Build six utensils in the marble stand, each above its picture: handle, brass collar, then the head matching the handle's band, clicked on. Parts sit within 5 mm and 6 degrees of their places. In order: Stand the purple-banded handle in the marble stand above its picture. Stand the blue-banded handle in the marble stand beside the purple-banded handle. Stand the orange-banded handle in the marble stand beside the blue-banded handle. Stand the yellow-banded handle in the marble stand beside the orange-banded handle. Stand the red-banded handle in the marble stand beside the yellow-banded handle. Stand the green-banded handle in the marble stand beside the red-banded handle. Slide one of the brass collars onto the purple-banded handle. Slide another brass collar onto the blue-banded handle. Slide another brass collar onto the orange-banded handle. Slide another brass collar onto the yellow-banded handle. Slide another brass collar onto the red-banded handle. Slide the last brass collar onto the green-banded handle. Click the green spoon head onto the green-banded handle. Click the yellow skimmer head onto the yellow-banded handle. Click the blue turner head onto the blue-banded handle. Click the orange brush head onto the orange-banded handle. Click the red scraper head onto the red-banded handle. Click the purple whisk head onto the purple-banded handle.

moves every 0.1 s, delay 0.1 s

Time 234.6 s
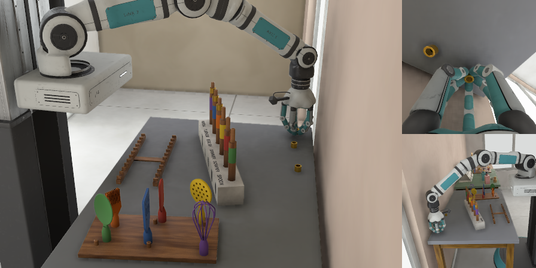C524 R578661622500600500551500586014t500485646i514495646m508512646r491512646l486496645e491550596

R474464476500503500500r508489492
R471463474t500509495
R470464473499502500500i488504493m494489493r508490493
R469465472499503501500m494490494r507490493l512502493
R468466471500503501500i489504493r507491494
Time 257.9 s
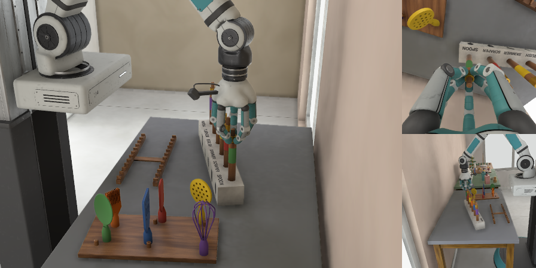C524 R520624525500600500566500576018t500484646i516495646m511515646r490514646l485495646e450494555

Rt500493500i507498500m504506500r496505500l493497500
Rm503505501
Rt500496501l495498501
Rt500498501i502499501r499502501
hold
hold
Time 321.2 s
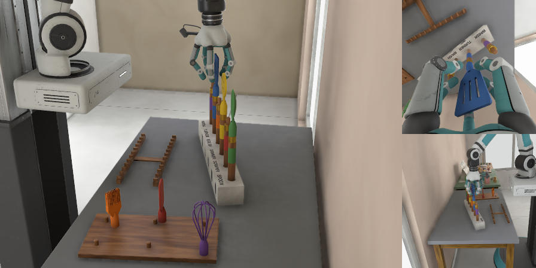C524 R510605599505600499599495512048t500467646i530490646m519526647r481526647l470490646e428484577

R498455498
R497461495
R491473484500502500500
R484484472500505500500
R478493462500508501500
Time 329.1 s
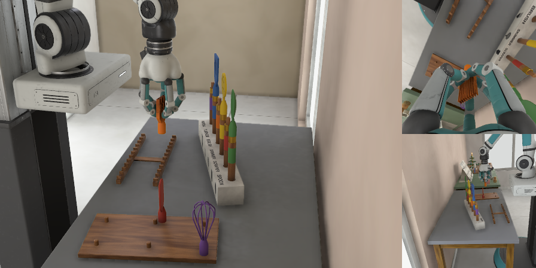C524 R478608530500600499590500457008t500490640i511491641m506512642r493512643l489492642e411482570

R528474538501488500500
R528476538501488499500
R529477539501488499500m487481484
R529479540501487500500
R530482540501487500500
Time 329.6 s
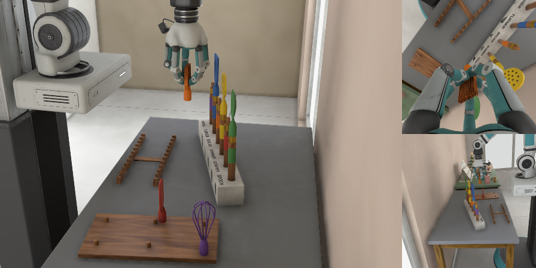C524 R493595552500600499598500479008t500490640i511491641m506512642r493512643l489492642e407482572

R531486541501488500500
R530491541501488500500
R528501538501489500500
R525510533501490499500
R518519524501491499500
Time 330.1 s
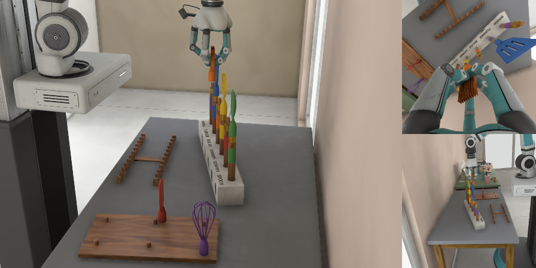C524 R509591574499600499600501501008t500490640i511491641m506512642r493512643l489492642e417482572

R510525514501493499500
R504522505501495500500i482513486
R501515501501496500500
R499507500
hold
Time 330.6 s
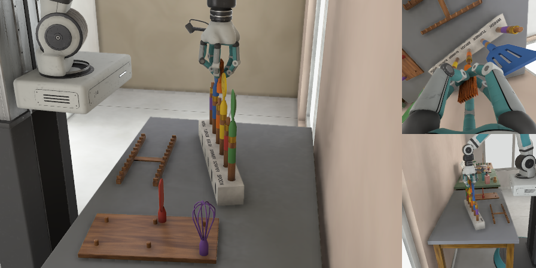C524 R513602580499600500599501512008t500490640i511491642m506512642r493512643l489492642e428484573

hold
R499499499
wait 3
R499499498
hold
hold
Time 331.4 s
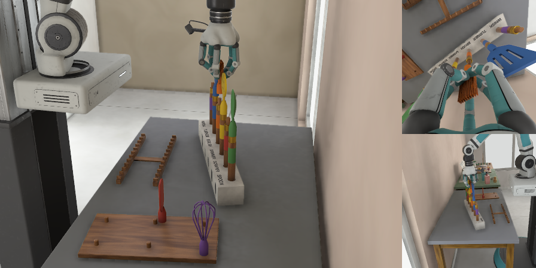C524 R513602580500600500599500512008t500490640i511491642m506512642r493512643l489492642e428484573

hold
R498506502500500499500m488481484
R497511503500500498500
R498511502500500498500
R498509500
R499508499
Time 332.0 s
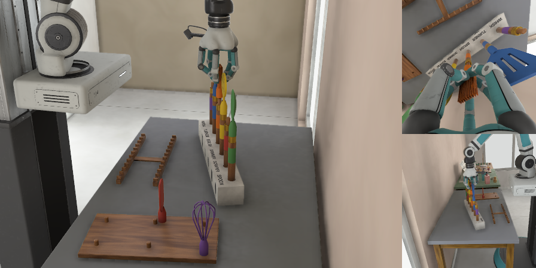C524 R513606581502600500599498512008t500491640i511491642m506512642r493512643l489492642e429484574

R499508499
R499508499
R499508499
R499508499
R498509499
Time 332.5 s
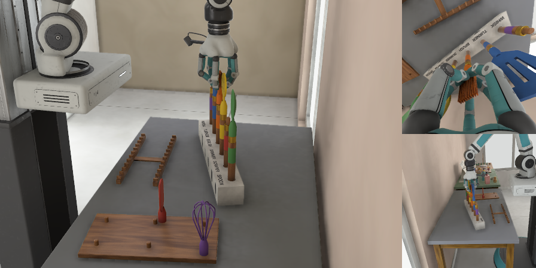C524 R513610581502600500599498512008t500491640i511491642m506512642r493512643l489492642e432485574

R498510499r511479484
R498513499i482511486r512480484
R498513499t500508495l518512486
R499509499
R498501499
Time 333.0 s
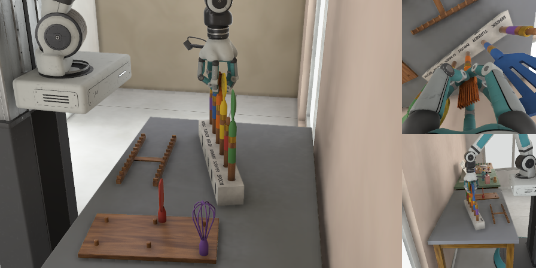C524 R513613581502600500599498512008t500491639i510491641m505512641r494512642l490492641e434485574

R498497499
R499494499
R499491499l518512485
R499493499
hold
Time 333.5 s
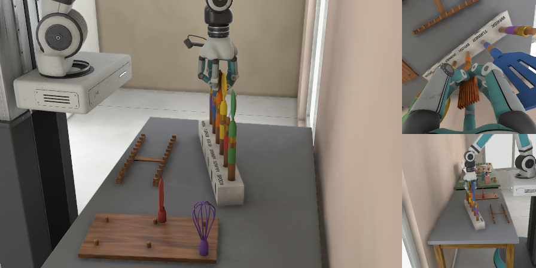C524 R513611581502600500599498512008t500491639i510491641m505512641r494512642l490492641e432485574

hold
hold
R499503499
R499506499
R498505499
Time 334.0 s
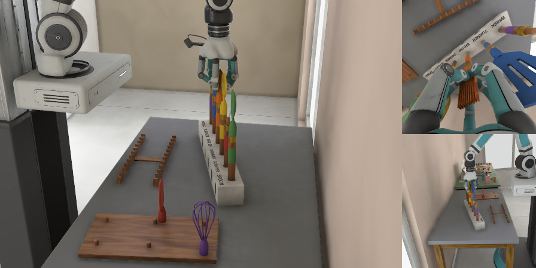C524 R513612581502600500599498512008t500491639i510491641m505512641r494512642l490492641e432485574

hold
R499499500
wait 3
Rt500504497i491506493m494490493r506489492l510506493
Rt500499500i499500500m500499500r500499500l501500500
Ri501500500m500501500r500501500l499500500
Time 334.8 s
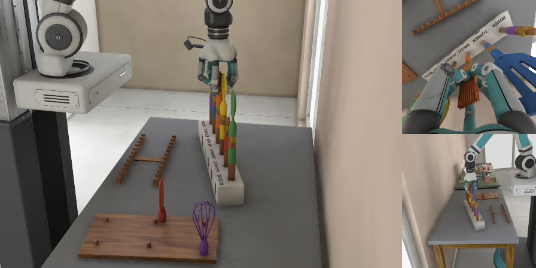C524 R513613581502600500599498512009t500490640i511491641m505512642r494513642l490492641e433485574

hold
Rt500496501i503501500m502502500r498502500l497500500
Rt500488504i509500502m507506502r493506502l490500502
Rt500483505i514499503m510510503r490509502l486499503
Rt500485504i514499503m510510503r491509502l486499503
Rt500490502i510500502l490499502
